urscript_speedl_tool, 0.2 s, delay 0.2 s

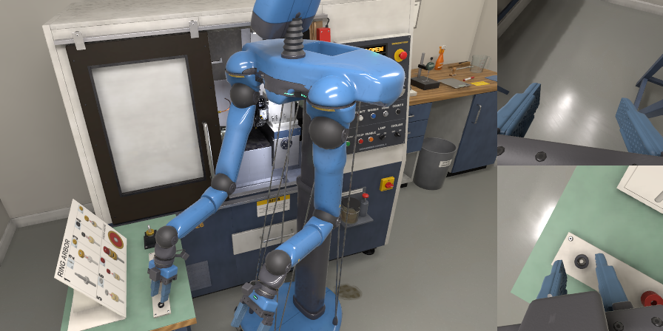R -358 1009 818, -21 93 -31, -83 0 56, 38. L -51 942 622, -46 72 -52, -57 21 80, 94. Base. Camera 1068, -2 52 86, 100 5 0

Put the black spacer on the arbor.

speedl(in_tool([0.006, 0.003, 0.074, 0.00, 0.00, 0.00]), a=5) # right
rq_move(151) # right
speedl(in_tool([0.000, 0.000, 0.000, 0.00, 0.00, 0.00]), a=5) # left
rq_move(0) # left
set_base([0.000, 0.000, 0.00])
